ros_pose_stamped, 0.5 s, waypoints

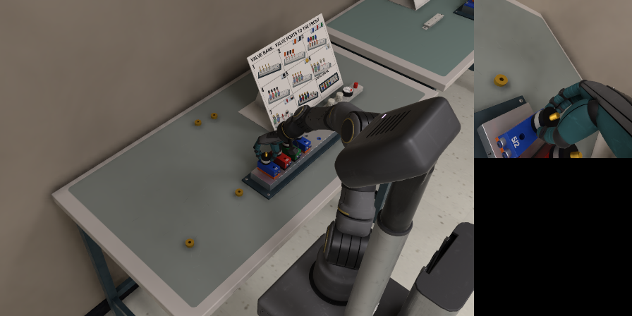R 476 -197 98, 2 0 -100, 93 37 2, 23, tips 12 22 104, 20 58 105, 5 58 105. Base. Camera -187 634 1173, 48 -51 -71, -72 -69 0
pose: {position: {x: 0.4764, y: -0.1965, z: 0.0979}, orientation: {x: 0.563, y: 0.826, z: 0.005, w: 0.006}}
gripper: {position: 0.0232}
thumb: {thumb_x: 0.0125, thumb_y: 0.0223, thumb_z: 0.1040}
index: {index_x: 0.0196, index_y: 0.0583, index_z: 0.1051}
middle: {middle_x: 0.0051, middle_y: 0.0578, middle_z: 0.1051}
base: {forward: 0.0000, left: 0.0000, turn_left: 0.000}

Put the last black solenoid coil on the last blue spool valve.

pose: {position: {x: 0.4761, y: -0.1965, z: 0.0987}, orientation: {x: 0.563, y: 0.826, z: 0.005, w: 0.006}}
gripper: {position: 0.0297}
thumb: {thumb_x: 0.0123, thumb_y: 0.0182, thumb_z: 0.1043}
index: {index_x: 0.0200, index_y: 0.0611, index_z: 0.1050}
middle: {middle_x: 0.0051, middle_y: 0.0606, middle_z: 0.1052}
base: {forward: 0.0000, left: -0.0002, turn_left: 0.000}
